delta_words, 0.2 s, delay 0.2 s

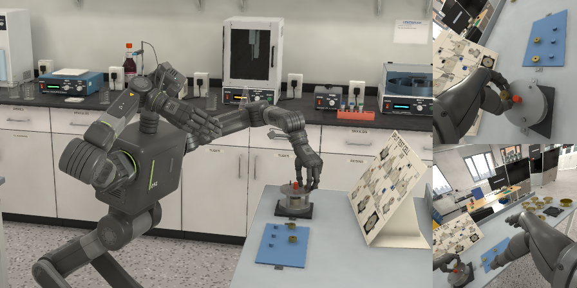R -16 446 1650, 76 58 30, 45 -13 -88, 96, tips 15 -12 123, 21 106 124, 4 106 125, -13 107 122, -28 104 102. L 310 720 1889, 0 100 0, -51 0 86, 28, tips 15 -26 124, 24 -68 125, 6 -70 126, -10 -41 63, -22 -39 57. Base. Camera 819, 0 29 96, 100 -1 0

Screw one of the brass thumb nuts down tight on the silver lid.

R right 0 tipaway 0 L right 27 away 11 tipaway 0 close 2t500500500i499502500m500502499r500501502l501500502 B500500500
